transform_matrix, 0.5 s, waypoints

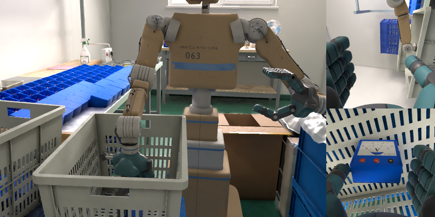R 664 -225 602, 1 1 -100, -98 19 -1, 124, tips 0 -78 181, 43 71 184, 14 71 184, -14 71 184, -43 71 184. L 503 228 969, 3 -98 21, 0 -21 -98, 107, tips 0 64 180, 43 -69 184, 14 -69 184, -14 -69 184, -43 -69 184. Camera 1630 8 1204, -96 -12 -27, -13 99 1
right matrix: -0.191 -0.982 0.013 0.664 -0.982 0.191 0.014 -0.225 -0.016 -0.010 -1.000 0.602; gripper: 0.124; thumb: 0.000 -0.078 0.181; index: 0.043 0.071 0.184; middle: 0.014 0.071 0.184; ring: -0.014 0.071 0.184; little: -0.043 0.071 0.184
left matrix: -1.000 0.004 0.029 0.503 -0.030 -0.206 -0.978 0.228 0.002 -0.979 0.206 0.969; gripper: 0.107; thumb: 0.000 0.064 0.180; index: 0.043 -0.069 0.184; middle: 0.014 -0.069 0.184; ring: -0.014 -0.069 0.184; little: -0.043 -0.069 0.184

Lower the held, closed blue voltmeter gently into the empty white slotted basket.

right matrix: -0.191 -0.981 0.017 0.663 -0.981 0.192 0.016 -0.225 -0.019 -0.014 -1.000 0.618; gripper: 0.121; thumb: 0.000 -0.075 0.181; index: 0.043 0.072 0.184; middle: 0.014 0.072 0.184; ring: -0.014 0.072 0.184; little: -0.043 0.072 0.184
left matrix: -1.000 0.008 0.027 0.504 -0.028 -0.200 -0.979 0.228 -0.002 -0.980 0.200 0.969; thumb: 0.000 0.064 0.181
